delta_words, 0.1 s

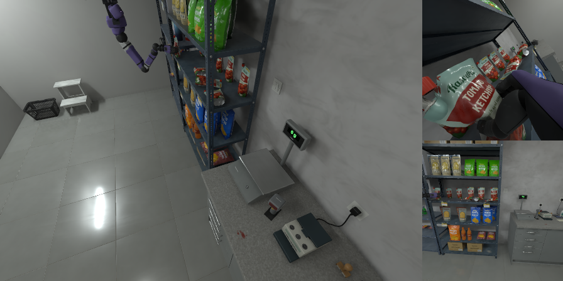R -366 685 2066, 92 16 35, 38 -13 -92, 41, tips 16 11 123, 20 68 123, 4 65 124, -13 69 120, -28 61 108. Base. Camera 1101, 0 71 70, 100 0 0

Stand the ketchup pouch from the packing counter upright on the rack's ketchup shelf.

R right 27 down 4 away 17 tipaway 0 close 15t499508498i500495499m500497499r500498500l500499500 B500500500
